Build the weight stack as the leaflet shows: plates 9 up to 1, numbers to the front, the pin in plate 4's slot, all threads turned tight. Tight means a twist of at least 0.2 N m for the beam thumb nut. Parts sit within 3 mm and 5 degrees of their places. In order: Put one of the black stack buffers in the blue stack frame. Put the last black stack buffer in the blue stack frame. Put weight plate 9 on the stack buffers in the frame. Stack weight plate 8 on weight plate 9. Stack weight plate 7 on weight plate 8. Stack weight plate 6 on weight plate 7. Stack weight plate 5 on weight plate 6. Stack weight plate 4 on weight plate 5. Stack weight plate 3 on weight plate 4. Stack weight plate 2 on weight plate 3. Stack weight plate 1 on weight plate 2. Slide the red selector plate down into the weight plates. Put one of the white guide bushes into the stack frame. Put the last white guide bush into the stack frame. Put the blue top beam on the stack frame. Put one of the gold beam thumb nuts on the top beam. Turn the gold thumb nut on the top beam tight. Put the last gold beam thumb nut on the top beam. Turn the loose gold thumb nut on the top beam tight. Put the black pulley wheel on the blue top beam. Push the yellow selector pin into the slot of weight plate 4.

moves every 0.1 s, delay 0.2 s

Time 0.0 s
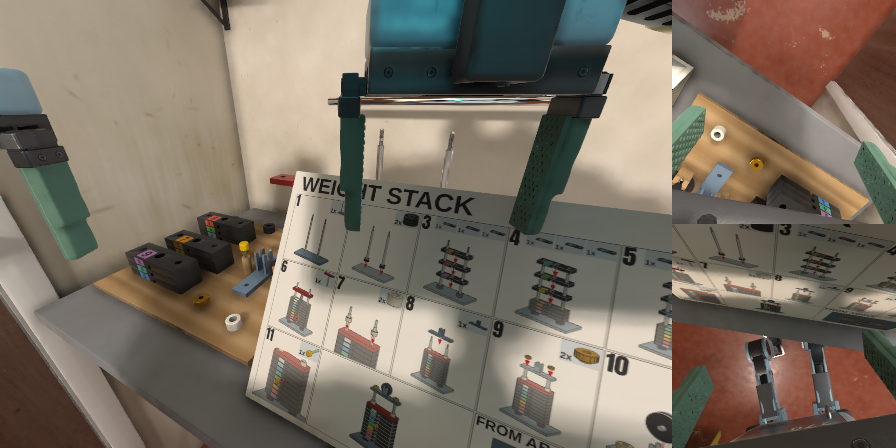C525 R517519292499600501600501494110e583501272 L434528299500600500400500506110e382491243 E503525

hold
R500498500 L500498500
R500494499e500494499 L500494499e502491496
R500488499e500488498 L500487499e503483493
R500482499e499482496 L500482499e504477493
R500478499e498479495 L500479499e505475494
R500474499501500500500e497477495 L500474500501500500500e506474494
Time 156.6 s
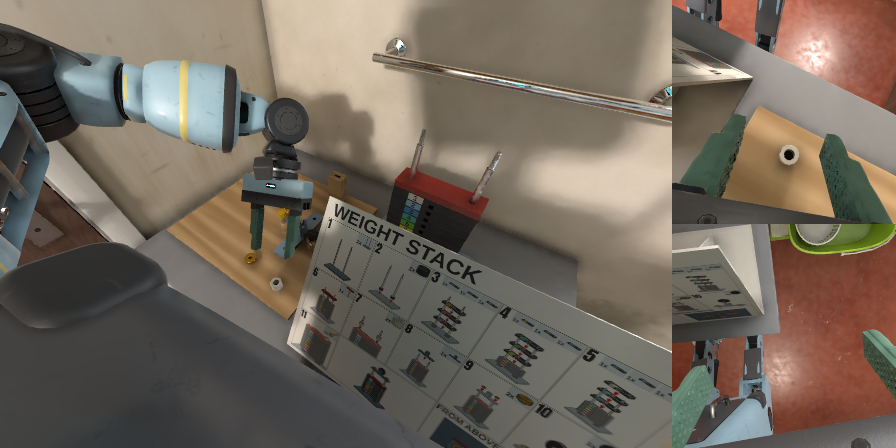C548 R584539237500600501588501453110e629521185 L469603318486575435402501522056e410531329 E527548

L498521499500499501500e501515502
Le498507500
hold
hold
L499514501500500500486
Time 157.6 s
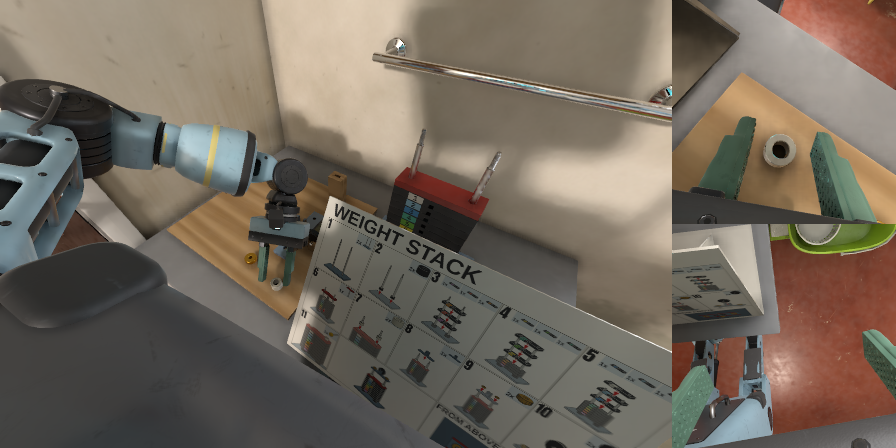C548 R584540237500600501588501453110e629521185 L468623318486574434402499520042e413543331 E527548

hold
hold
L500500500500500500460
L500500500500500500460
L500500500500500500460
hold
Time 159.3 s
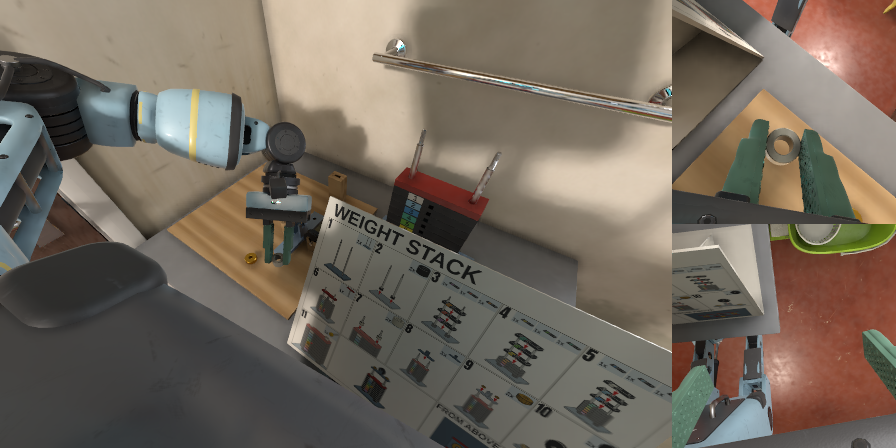C548 R584540237500600501588501453110e629521185 L475599322497578437400498503023e409531328 E527548

L532453517504473499500e499477494
L533453518503471499500e501480495
L534454518501471499500e502481495
L535455518500471497500e504486497
L537457519499471497500e507490499
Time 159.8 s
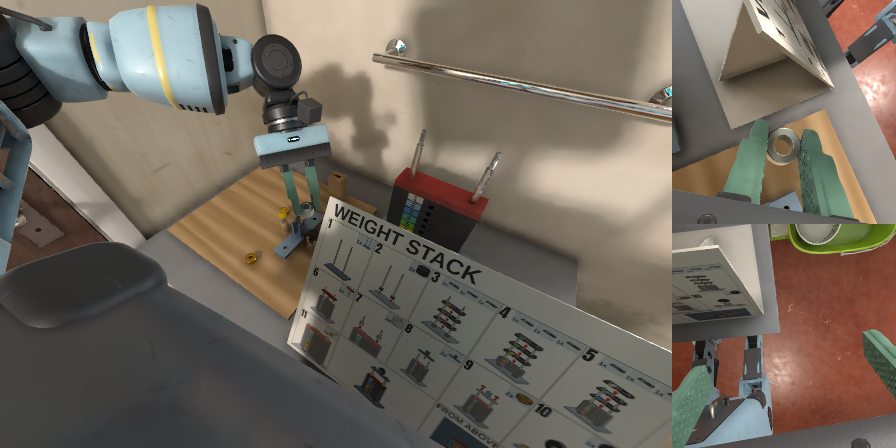C548 R584540237500600501588501453110e629521185 L492573330526582450412500453023e409519325 E527548

L539460521498473496500
L543464524497475495500
L547473526497477495500e526494506
L550485527497479496500e532498508
L546495525497485496500
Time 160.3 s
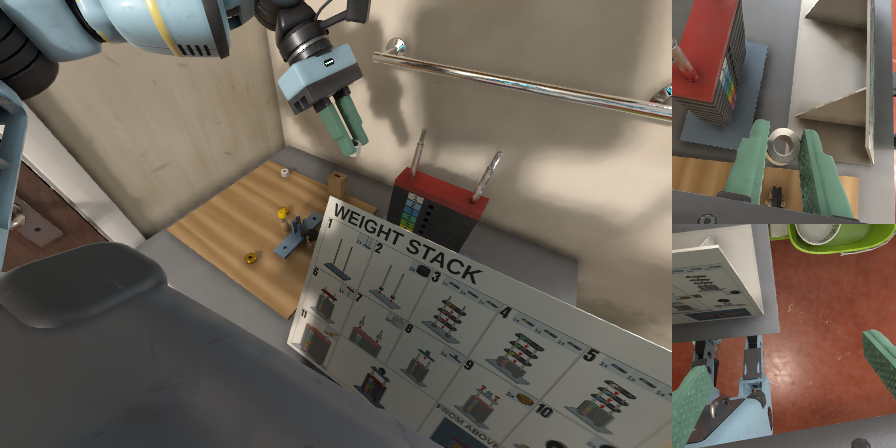C548 R584539237500600501588501453110e629521185 L516550343555577468448501414023e418514326 E527548

L537501520499492498500
L523503513500497499500
L509502505
L501501501
hold
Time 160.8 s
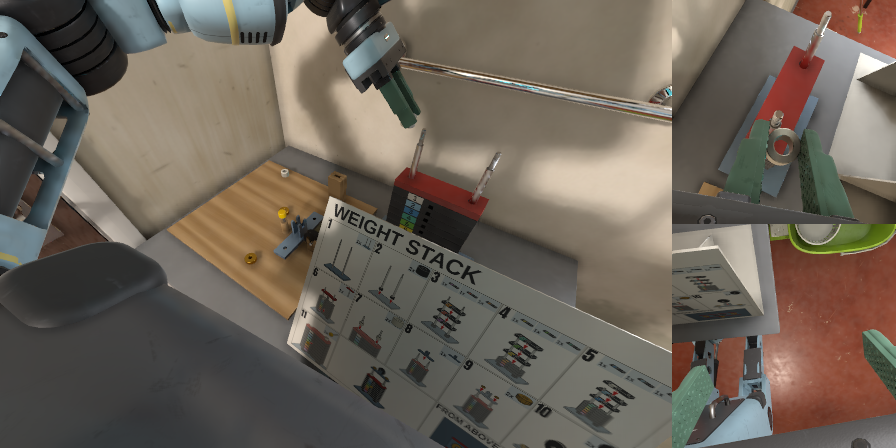C548 R584540237500600501588501453110e629521185 L533549352561574474461500408023e431515329 E527548

hold
hold
L508501497
L515502495500499500500
L516502495
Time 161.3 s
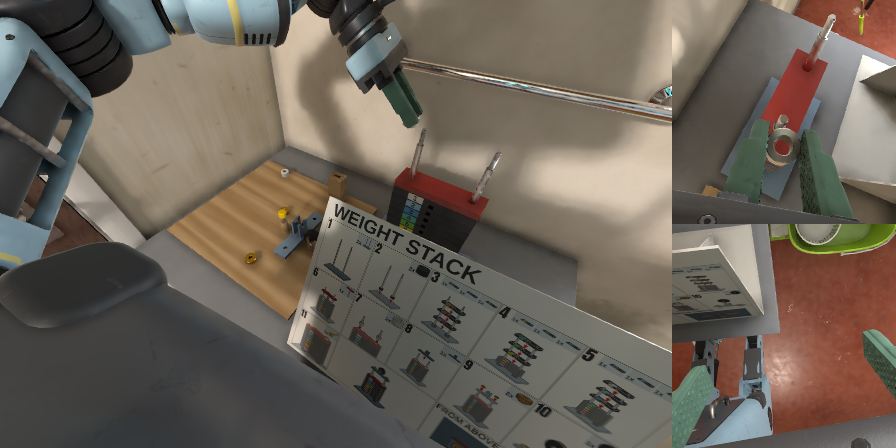C548 R584540237500600501588501453110e629521185 L534549351562574474461500408023e433515329 E527548

L511503496
L505509498
L501515499
L499518500e499504502
L500519500
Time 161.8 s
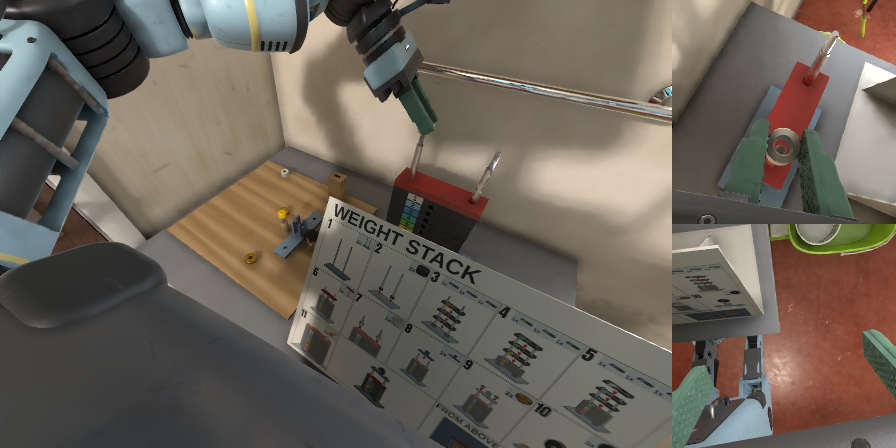C548 R584540237500600501588501453110e629521185 L539554349562574475462500407023e436516330 E527548

L500519500
L500523500
L501535500
L501540500
L500534500
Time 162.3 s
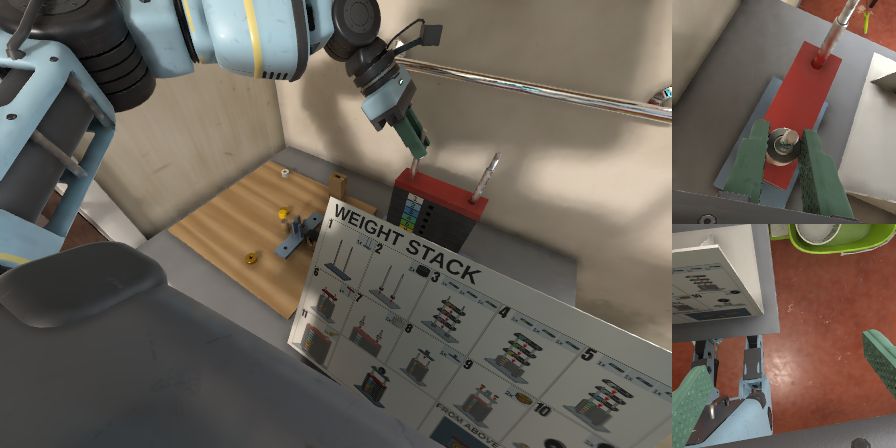C548 R584540237500600501588501453110e629521185 L539566350562574475462500407023e435521331 E527548

L500520500e501506502
L500508500
hold
hold
hold
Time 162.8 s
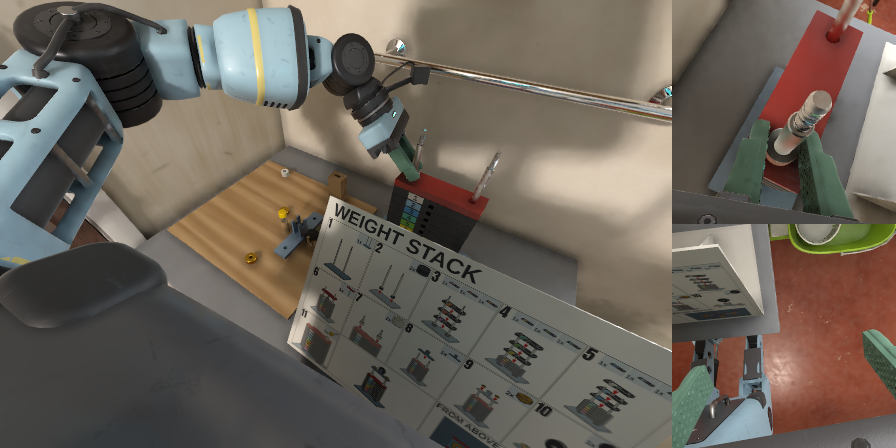C548 R584540237500600501588501453110e629521185 L539575350563574475462500407023e435525333 E527548

hold
L500506500500501502519
hold
L501505500
hold
L499502499
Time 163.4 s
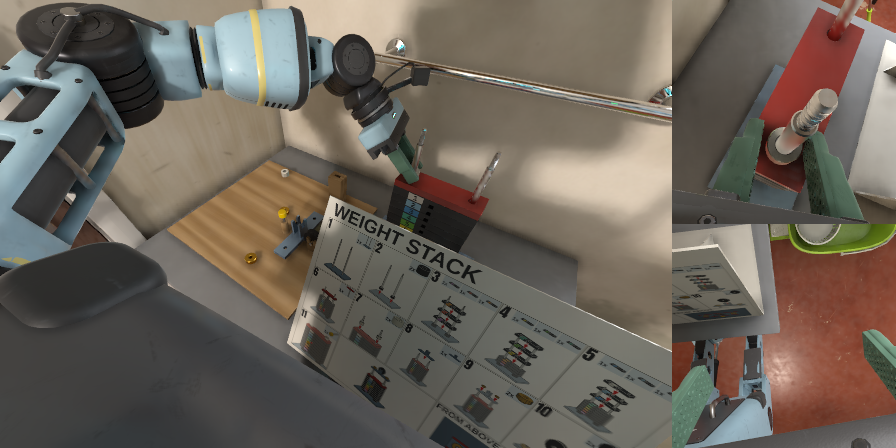C548 R584540237500600501588501453110e629521185 L539575350562574474462500408042e435525332 E527548

L494493502
L487484505
L484478506
L482482508500499500500
L475489518500497501500
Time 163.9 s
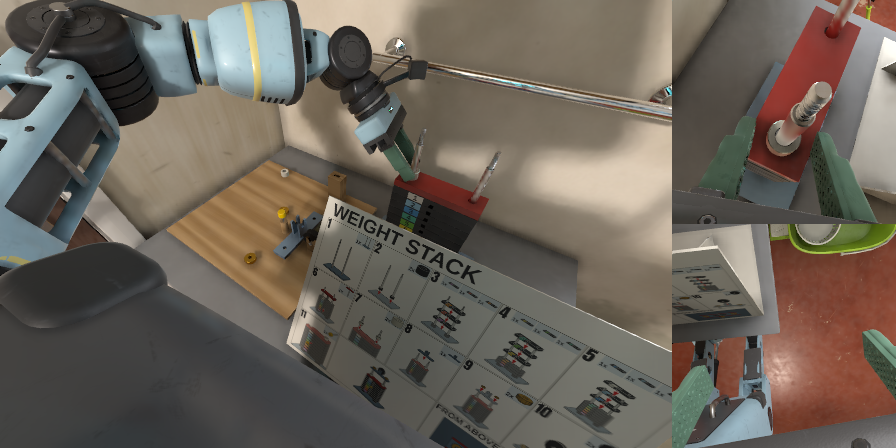C548 R584540237500600501588501453110e629521185 L535571351561575474462500408042e431523332 E527548

L467495529500495501500
L459498538500491502500e479498496
L455500542500486503500
L453499544500483503500
L452502545501481503500
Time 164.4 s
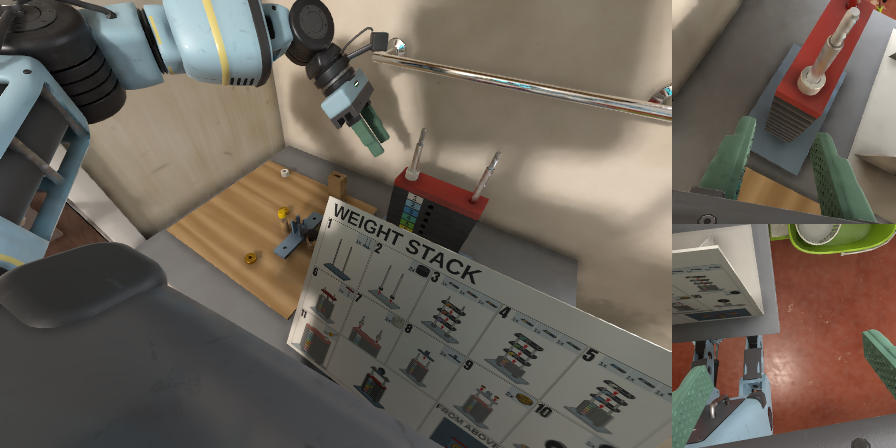C548 R584540237500600501588501453110e629521185 L518566365562576481472499404042e420522330 E527548

L453504546501479503500e481498494
L453507545501478502500
L454511544501478501500
L455518543501478500500
L458526542501478499500
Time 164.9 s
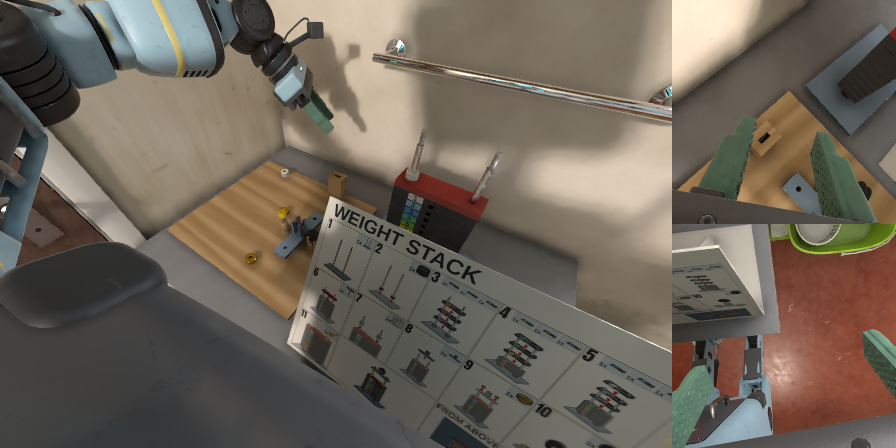C548 R584540237500600501588501453110e629521185 L493569390561579505510499400042e409524327 E527548

L460533539502479499500e491513499
L464540534502480498500e493513500
L468545530502481497500
L473551527502483497500
L477551524502486497500
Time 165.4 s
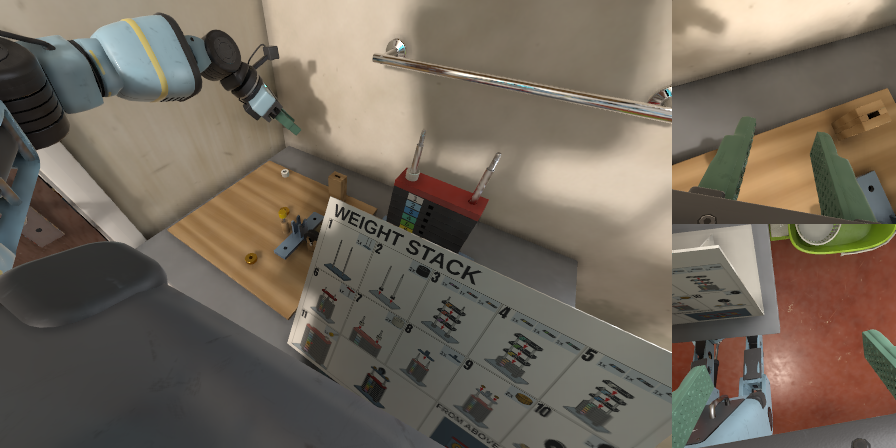C548 R584540237500600501588501453110e629521185 L471586411556577530547500412042e405532327 E527548

L485546515501491498500
L492536508501496499500
L498520503
hold
hold
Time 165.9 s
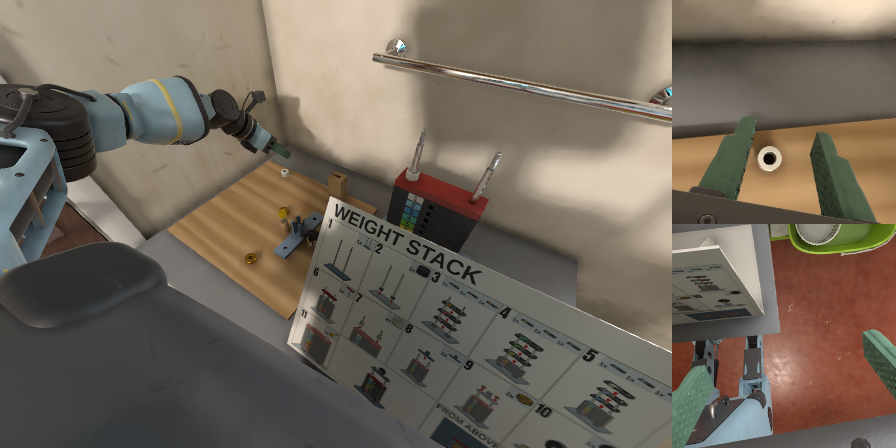C548 R584540237500600501588501453110e629521185 L461609420552575541562500422042e407545329 E527548

hold
L500516500
L500531500
L500537499
L500531500
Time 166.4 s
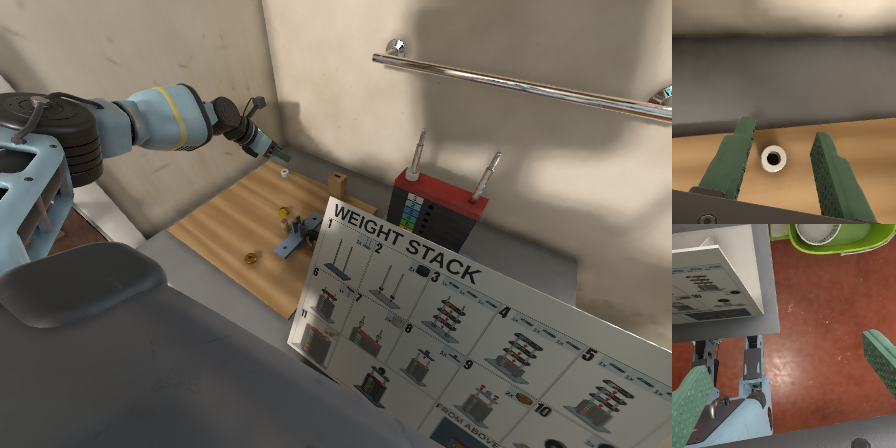C548 R584540237500600501588501453110e629521185 L462616420552575541562500422042e408549329 E527548

L500518500
L500506500
L500500500
hold
L500500500500500500460
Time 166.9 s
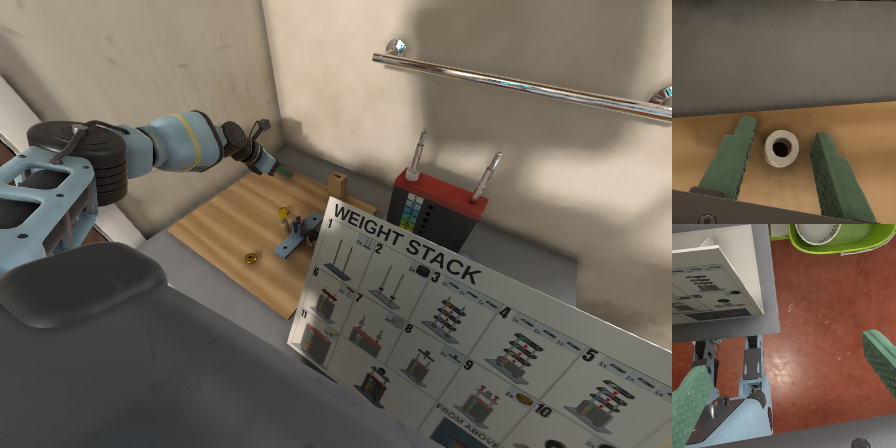C548 R584540237500600501588501453110e629521185 L462625419552574542562500422042e410554329 E527548

L500500500500500500460
L500500500500500500468
hold
L500497500
L500485500
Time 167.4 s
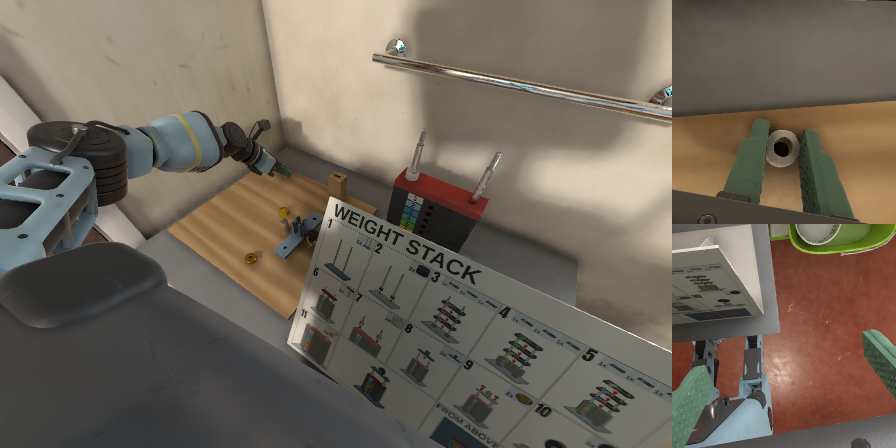C548 R584540237500600501588501453110e629521185 L462625419552574542562500422023e410554329 E527548

L500472499
L504463496
L510460491499502501500
L518458483499505501500
L524457477499507502500
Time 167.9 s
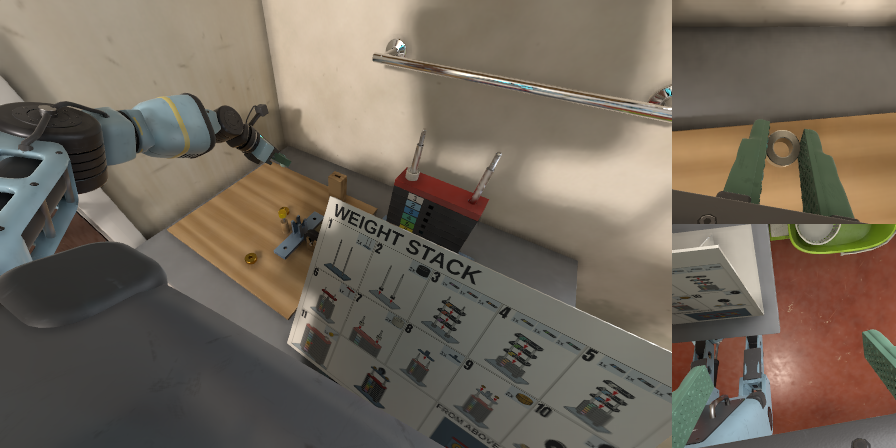C548 R584540237500600501588501453110e629521185 L464610418553575541561500421023e406545328 E527548

L529458473499509502500e496473497
L532459472499511502500e500473497
L533462471499512502500
L534463470498512502500
L534463469498513501500
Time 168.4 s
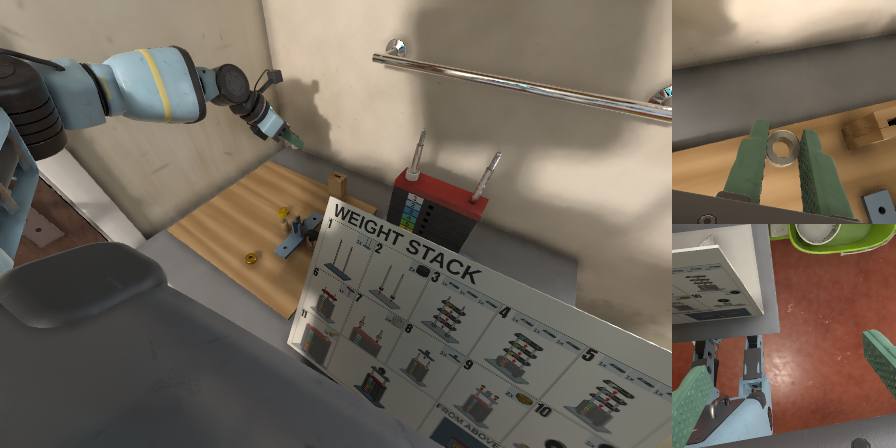C548 R584540237500600501588501453110e629521185 L479587403556577531547501412023e403530326 E527548

L534462469499513501500
L534463469499513501500e511482500
L535462469499514501500e515481501
L534463469499514500500e516482501
L535464469499514499500
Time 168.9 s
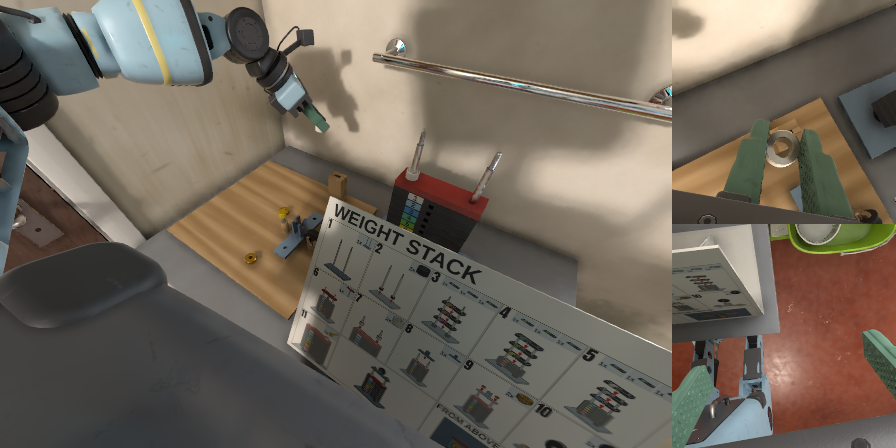C548 R584540237500600501588501453110e629521185 L498567386560579515524500403023e409521326 E527548

L536467467500514499500
L538469466500514499500
L540474465500514499500
L541478464499513499500e527488502
L542484463499512498500e527488501
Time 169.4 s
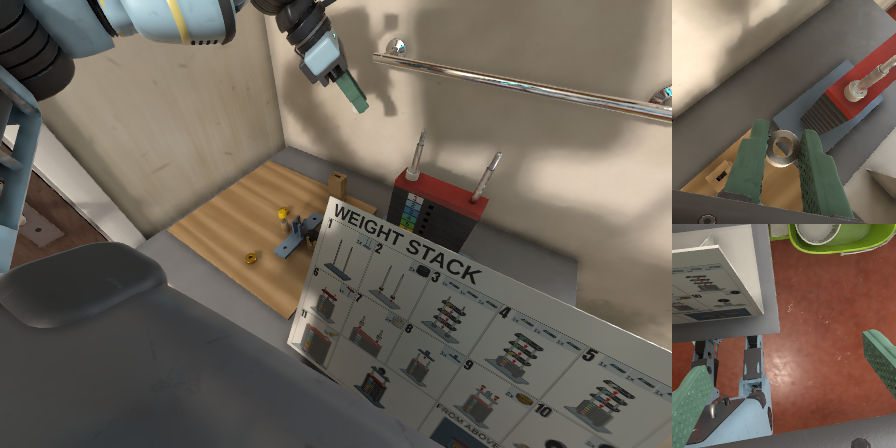C548 R584540237500600501588501453110e629521185 L520548366563578497495500400022e419514327 E527548

L543488462500512498500
L543494461500511498500
L544499461500510498500
L544503462500509498500e531498500
L541506464500507498500e530498499
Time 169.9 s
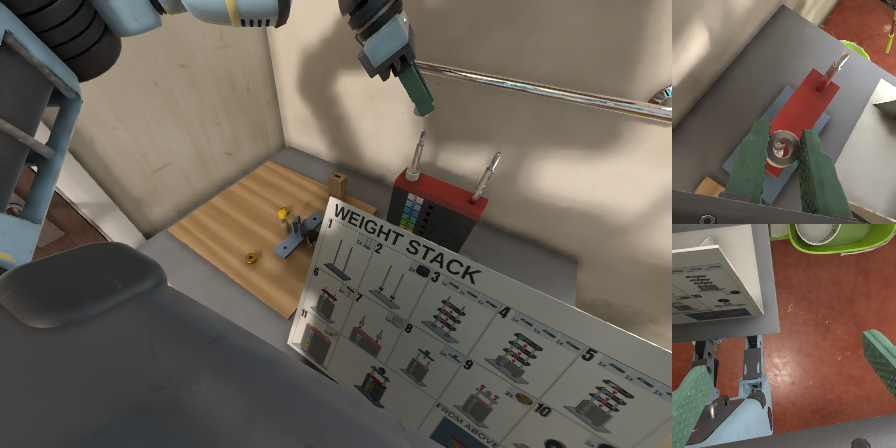C548 R584540237500600501588501453110e629521185 L541544347563576484476500403022e435510328 E527548

L531510472e522499499
L520512483e514502500
L509509493e507501500
L503504498
hold
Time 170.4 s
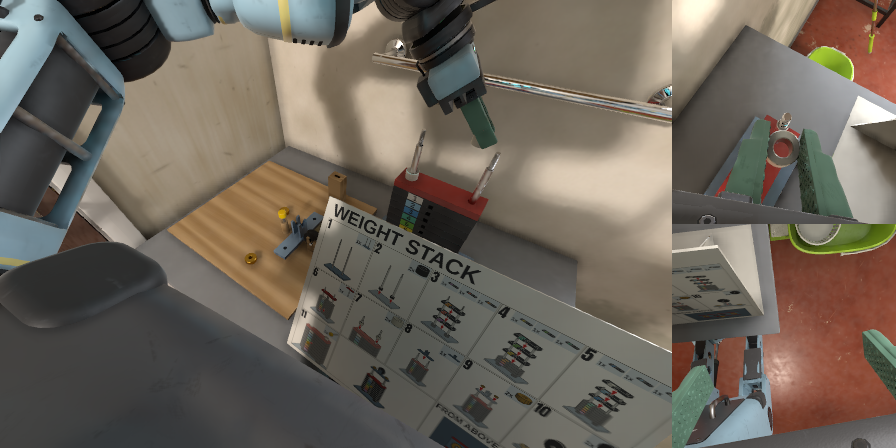C548 R584540237500600501588501453110e629521185 L556549334564575480470500405022e446510327 E527548

hold
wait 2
L499500501
hold
L499500500
hold
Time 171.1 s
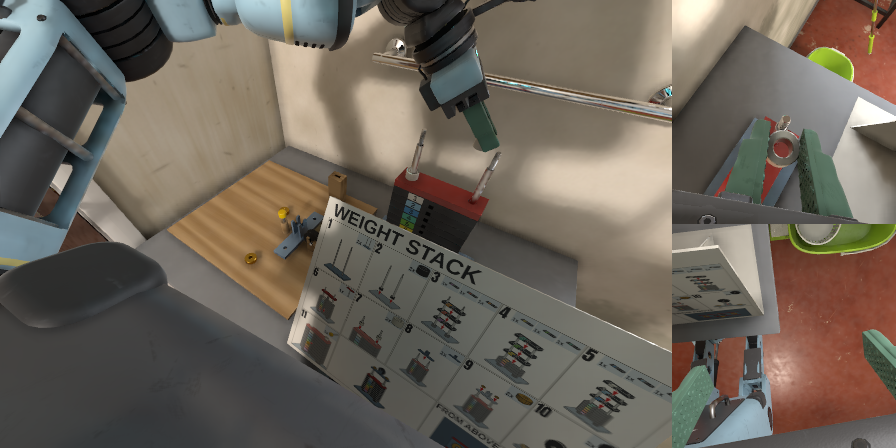C548 R584540237500600501588501453110e629521185 L555549334564575480470500405022e446510327 E527548

hold
L509501497500501500500
L517502494
L517502494
L511502496
L505508498
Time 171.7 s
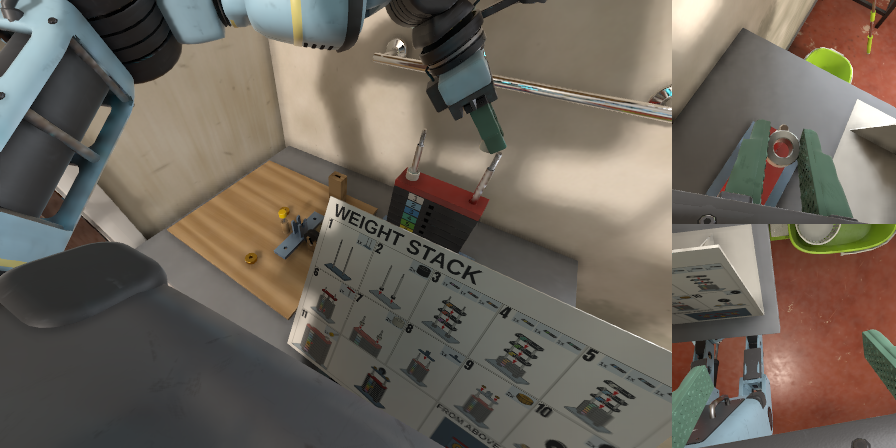C548 R584540237500600501588501453110e629521185 L560549332563575480469500405022e451510326 E527548

L501515500
L500518501
L500519501
L500520500e500505502
L500522500
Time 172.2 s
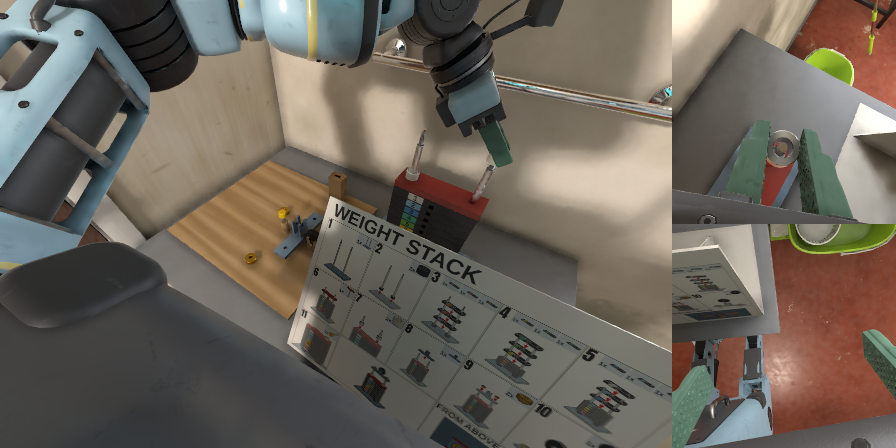C548 R584540237500600501588501453110e629521185 L562557332563575480470500405022e452514328 E527548

L500532500
L499541500
L500534500
L500519500
L499508500
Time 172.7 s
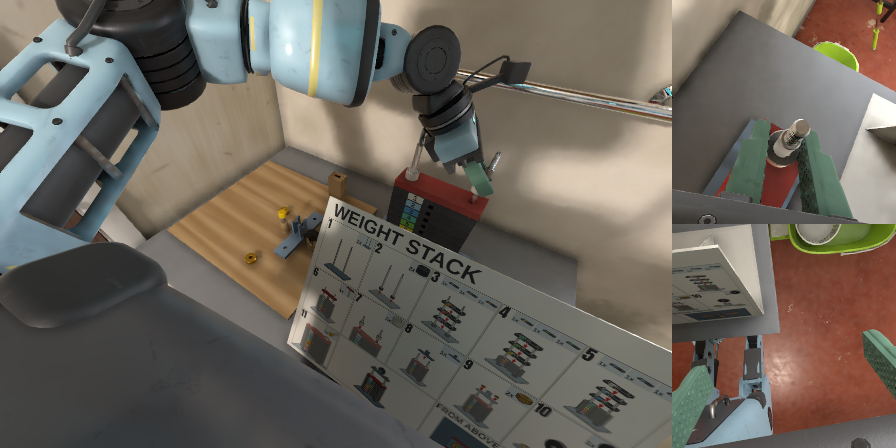C548 R584540237500600501588501453110e629521185 L562572332563575480469500405022e452521330 E527548

hold
hold
hold
L500505500500500501521
hold
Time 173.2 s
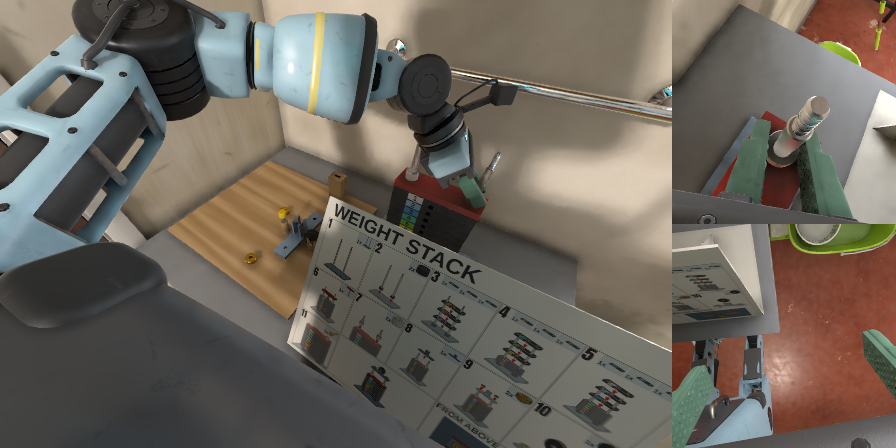C548 R584540237500600501588501453110e629521185 L562574332564574480470500405022e452522330 E527548

hold
hold
L497494499
L493481501e493487497
L489469504
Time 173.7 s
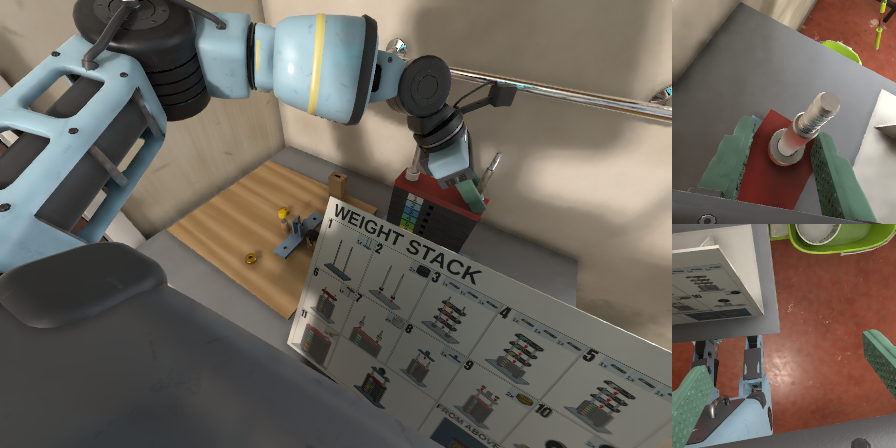C548 R584540237500600501588501453110e629521185 L561574332563575480470500405043e452521330 E527548

L487468504
L489468503500502501500
L492463502501505501500
L485461504504510503500
L471462508506517506500e495487495
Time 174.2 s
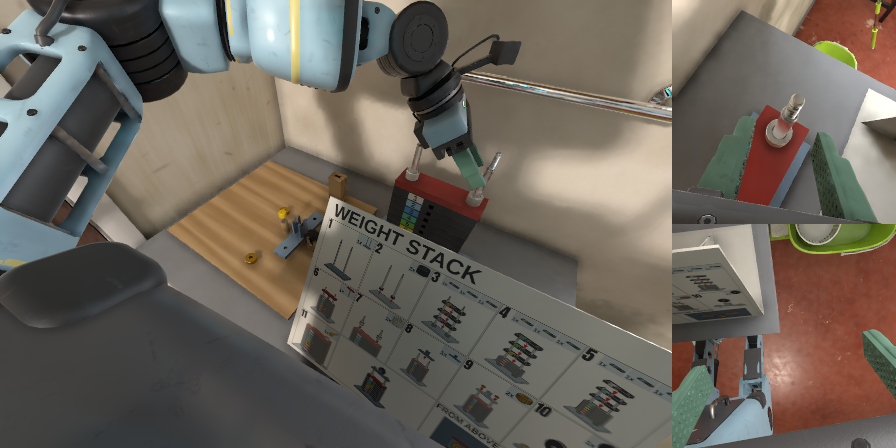C548 R584540237500600501588501453110e629521185 L556559334563575479468500405043e447514329 E527548

L458474512507523507500e492491497
L449491515506527508500
L445507517506530508500
L446520517505532507500
L449529515503534507500e496515506
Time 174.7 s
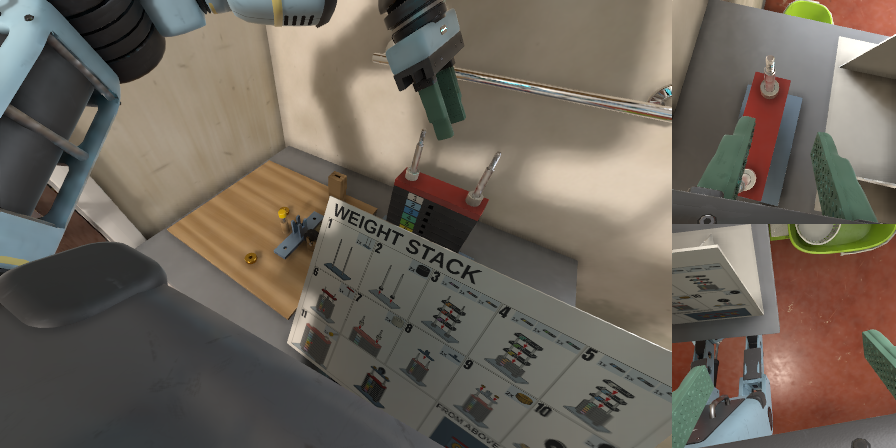C548 R584540237500600501588501453110e629521185 L536546340544584468434505425043e441513328 E527548

L452534513501536507500
L454537513499536506500
L456540513497536505500
L457542513495536504500
L458542512493534503500e506522505
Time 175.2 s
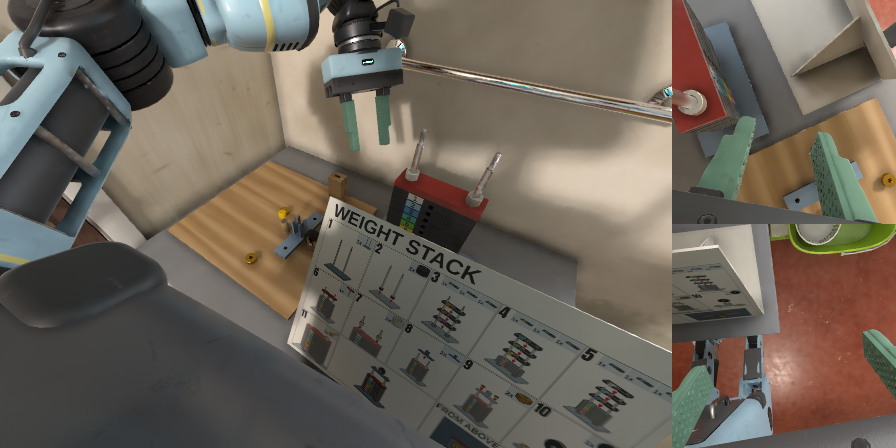C548 R584540237500600501588501453110e629521185 L507565348505588453401499486043e441523332 E527548

L459543512492532503500e507516503
L461544512491530503500e510511501
L465545511491527502500e511515502
L468547510491524502500e509523502
L475543509493517501500e507525502
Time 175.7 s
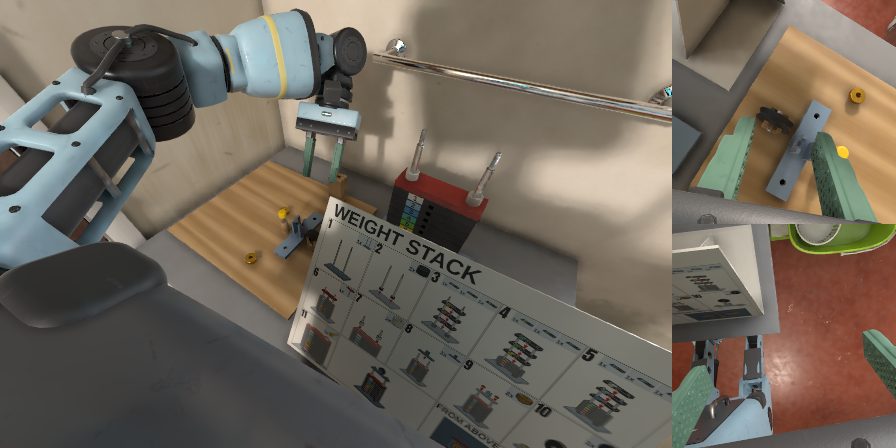C548 R584540237500600501588501453110e629521185 L486588355472580446410498543043e445532334 E527548

L485536505496508501500e505520501
L493523502
L498510501
hold
L500500500
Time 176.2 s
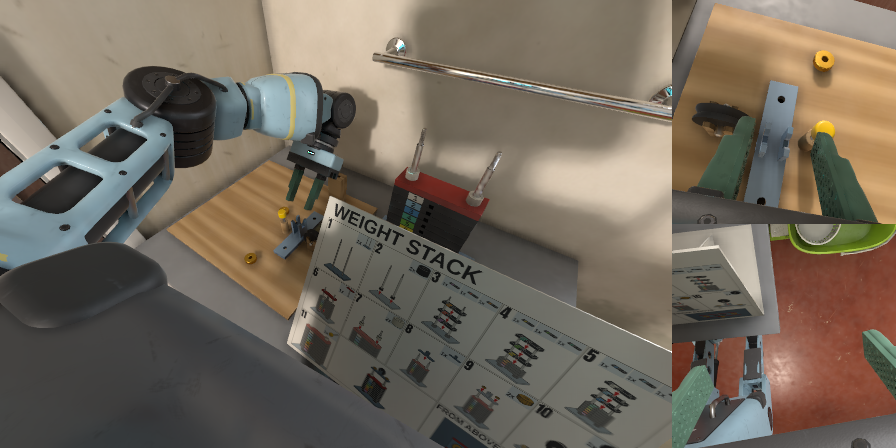C548 R584539237500600501588501453110e629521185 L478603357463575446417500556043e447541334 E527548

hold
hold
L500516500500501500493
L501531499
L501537499500500500500
L501531500
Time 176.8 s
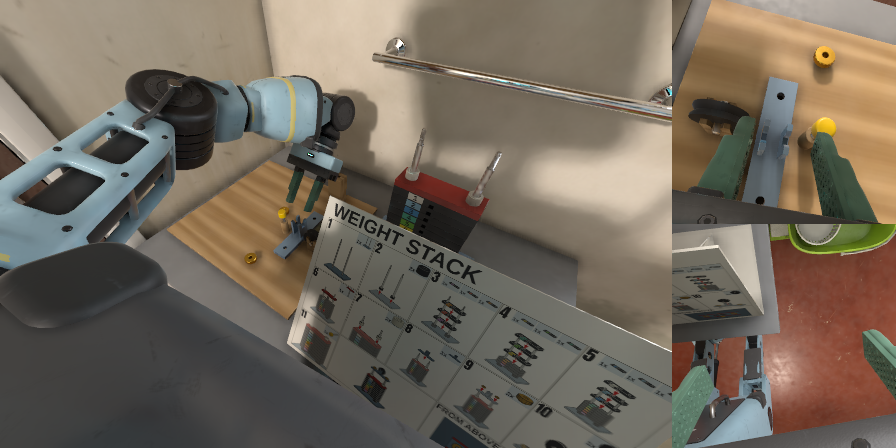C548 R584540237500600501588501453110e629521185 L478608357462575446418500557036e448545334 E527548

L500519500
hold
hold
L500500500
L500500500500500500464
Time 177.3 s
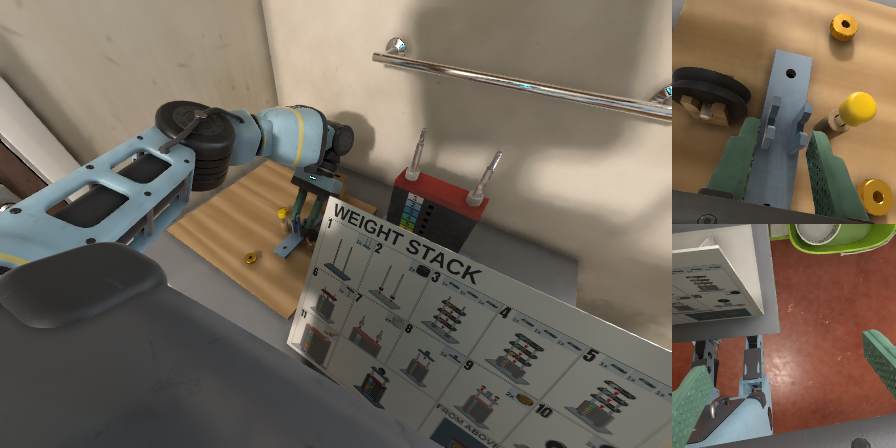C548 R584539237500600501588501453110e629521185 L479619357463575446418500557036e450550333 E527548

hold
hold
hold
L500498500
L500486500
L500471500e494479501
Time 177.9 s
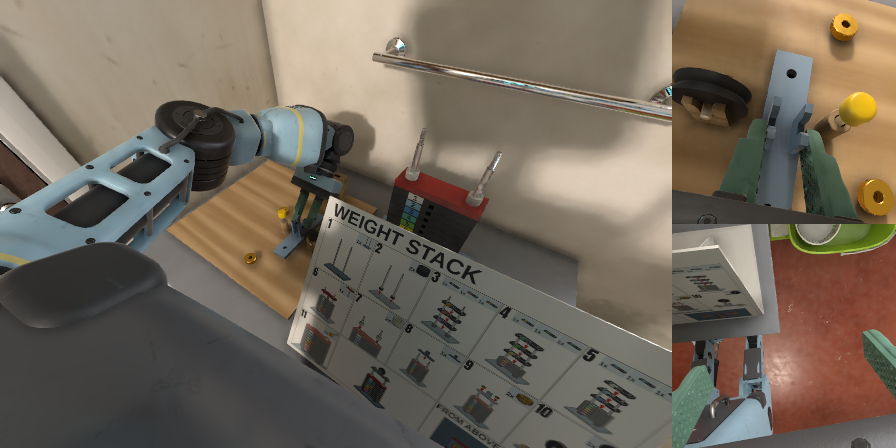C548 R584540237500600501588501453110e629521185 L479619357463575446418500557026e450550333 E527548

L500458500501497500500
L501452499502493500500
L503446500504486499500
L503442500506479499500e474467497
L503441499507474498500e470466495
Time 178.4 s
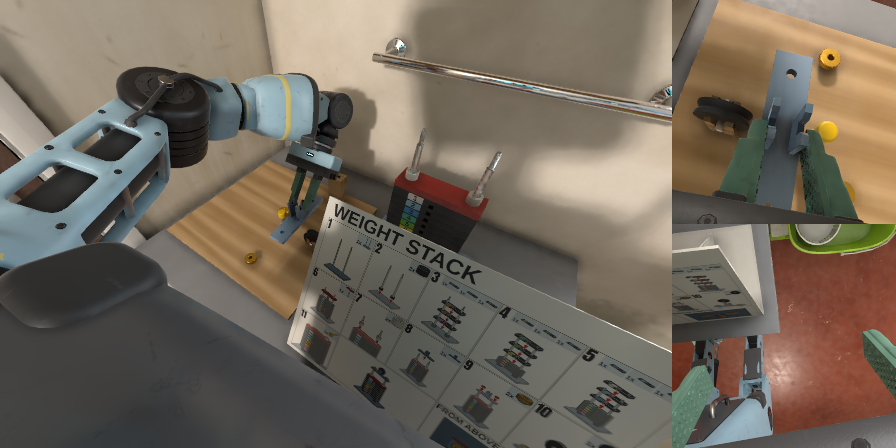C548 R584540237500600501588501453110e629521185 L479594357472579445410498543026e442537334 E527548

L504440499507471498500e470468493
L505439500505468498500e473471491
L506440500503466498500e474475490
L507440500501466497500e477475489
L509441499499466497500
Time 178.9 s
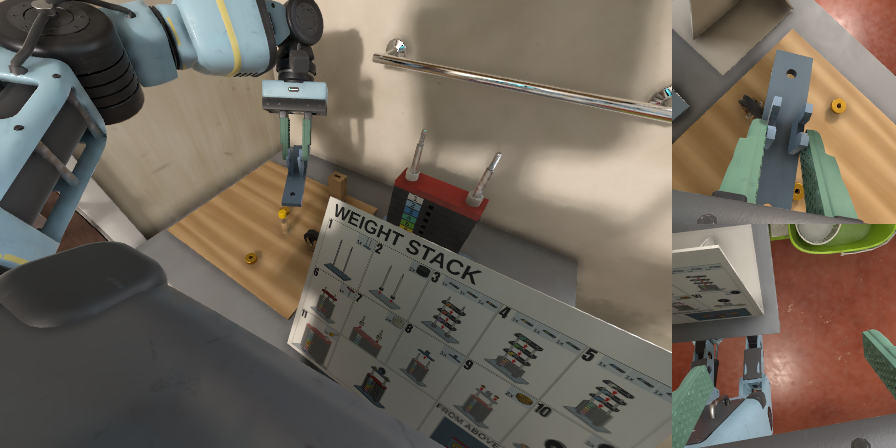C548 R584540237500600501588501453110e629521185 L482565357503585447400499492026e427521330 E527548

L520444496497466497500
L533452491496468496500
L547468485494471496500
L556483482494474496500e503503502
L559494481494480497500e511507505
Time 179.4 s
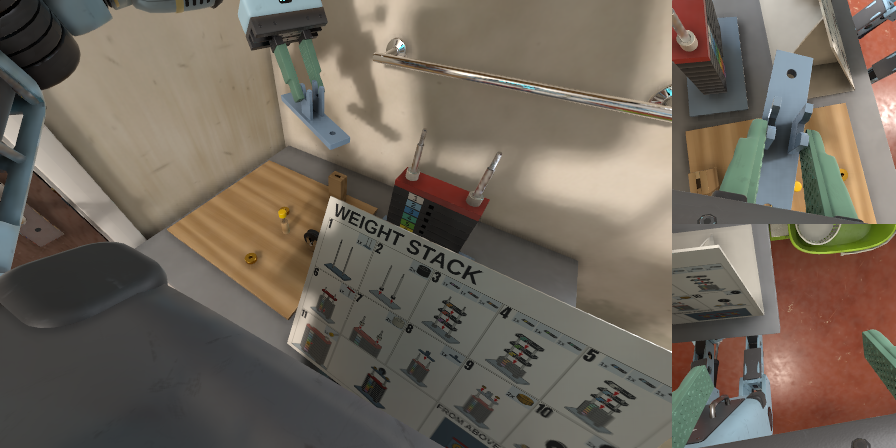C548 R584540237500600501588501453110e629521185 L499538352542580456426502433026e420511326 E527548

L558498481495486497500e519508507
L558499480497492498500
L557501479
L557502479
L555505481e543497499
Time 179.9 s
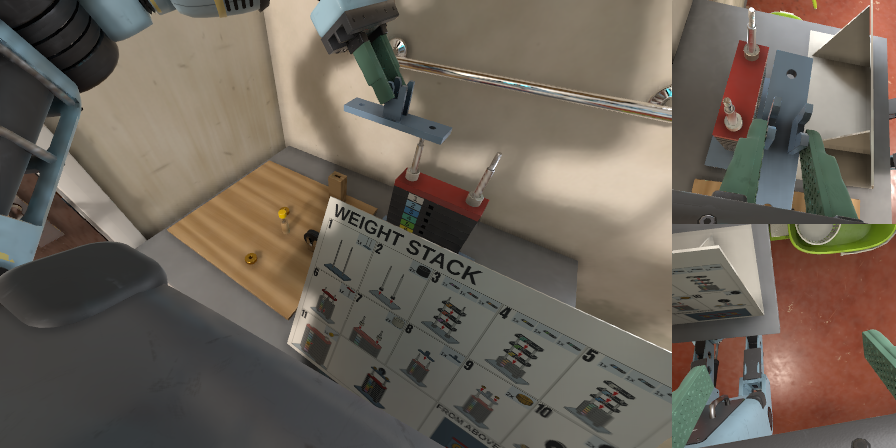C548 R584540237500600501588501453110e629521185 L527537342552576460439499420026e433513328 E527548

L542510485e533500499
L527515490e520504500
L512511496
hold
hold
